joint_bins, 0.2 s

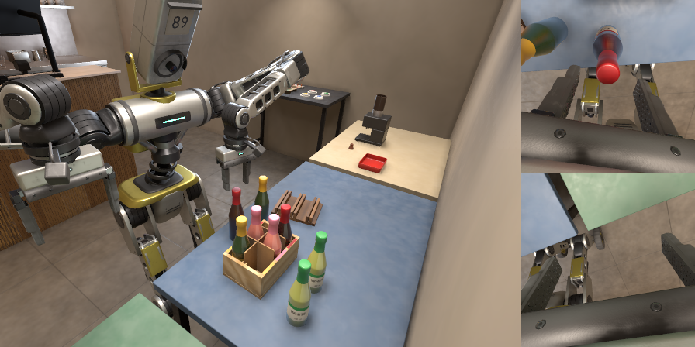R joints 147 70 -124 108 -67 104 -144, 359 -350 341, 0 0 -100, 0 -100 0, 110. L joints 123 27 -113 126 -69 69 80, 307 70 217, 0 0 -100, -15 -99 0, 60. Torso joints 428. Base. Camera 847 -430 663, -58 65 -49, 73 68 4

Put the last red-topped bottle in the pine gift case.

128 128 128 128 128 128 128 255 119 125 120 130 113 119 134 138 128 128 128 128
